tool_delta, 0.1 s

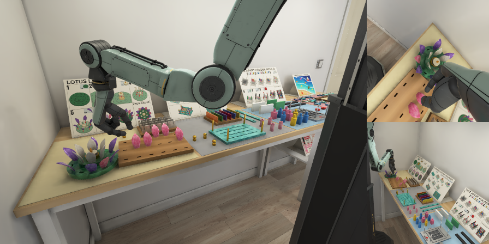R -217 242 571, 50 77 40, -78 60 -19, 3, tips 20 40 148, 21 72 150, 8 52 89, -14 49 80. Base. Camera 357, -1 36 93, 100 2 0

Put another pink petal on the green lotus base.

R482499506509525530499t499500500m500500500r500500499 B500500500
